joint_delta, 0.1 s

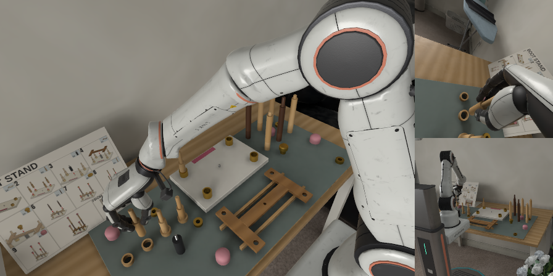R joints -21 18 115 48 33 -96, 551 295 155, 1 0 -100, 48 88 0, 15, tips 21 47 176, 33 82 177, 9 84 178, -14 58 83, -30 58 75. Torso joints 495. Base. Camera 84 351 781, 62 -45 -65, -65 -76 -9

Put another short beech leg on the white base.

R519450487397561568485t501509498i500496499m500496498r500501497l500501498 B500500500
